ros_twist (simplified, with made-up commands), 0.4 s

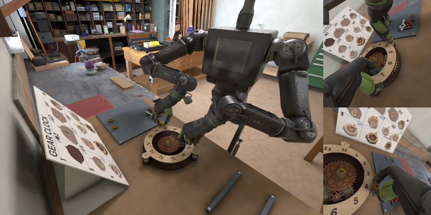R 456 -116 910, 0 1 -100, 73 -68 -1, 17, tips 16 31 124, 24 60 125, 6 65 124, -10 43 56, -22 42 51. L 466 46 895, 2 -2 -100, -62 78 -2, 26, tips 15 -27 124, 24 -67 125, 6 -68 125, -10 -43 56, -22 -42 51. Base. Camera 886 252 1362, -63 -55 -54, -67 74 2

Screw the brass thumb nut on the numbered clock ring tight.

right_twist: {linear: {x: 0.001, y: -0.001, z: -0.003}, angular: {x: -0.02, y: -0.01, z: 0.24}}
right_gripper: {position: 0.031}
right_thumb: {thumb_x: 0.000, thumb_y: -0.026, thumb_z: 0.002}
right_index: {index_x: 0.001, index_y: 0.028, index_z: 0.001}
right_middle: {middle_x: 0.000, middle_y: 0.017, middle_z: 0.001}
right_ring: {ring_x: 0.000, ring_y: -0.003, ring_z: 0.007}
right_little: {little_x: 0.000, little_y: -0.002, little_z: 0.004}
left_twist: {linear: {x: 0.000, y: 0.000, z: 0.000}, angular: {x: 0.00, y: 0.00, z: 0.00}}
left_gripper: {position: 0.011}
left_thumb: {thumb_x: 0.000, thumb_y: 0.000, thumb_z: 0.000}
left_index: {index_x: 0.000, index_y: 0.000, index_z: 0.000}
left_middle: {middle_x: 0.000, middle_y: 0.000, middle_z: 0.000}
left_ring: {ring_x: 0.000, ring_y: 0.000, ring_z: 0.000}
left_little: {little_x: 0.000, little_y: 0.000, little_z: 0.000}
cmd_vel: {linear: {x: 0.000, y: 0.000}, angular: {z: 0.000}}
